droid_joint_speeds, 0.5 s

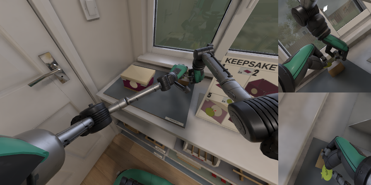R joints 82 -1 -32 30 18 -84 132, 758 -132 50, 47 43 -77, -20 -80 -56, 0, tips 21 44 80, 18 42 122, 6 43 74, -10 40 66, -22 39 59. L joints 61 11 -56 74 -9 -25 54, 717 -83 93, 62 -32 -71, -63 33 -70, 0, tips 10 -39 125, 18 -45 123, 6 -43 68, -10 -42 60, -22 -40 55. Torso joints 174. Base. Camera 177 26 458, 65 24 -72, 28 -96 -6

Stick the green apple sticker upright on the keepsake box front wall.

[0.00, 0.00, 0.00, -0.01, 0.00, 0.00, 0.00, 1.00, 0.000, 0.000, 0.000, -0.002, 0.009, 0.004, 0.000, 0.000, 0.000, 0.000, 0.000, 0.000, 0.000, 0.000, 0.000, 0.00, 0.00, 0.00, 0.00, 0.00, 0.00, 0.00, 0.99, 0.000, 0.000, 0.000, 0.000, 0.000, 0.000, 0.000, 0.000, 0.000, 0.000, 0.000, 0.000, 0.000, 0.000, 0.000, 0.000, 0.000, 0.000, 0.000]
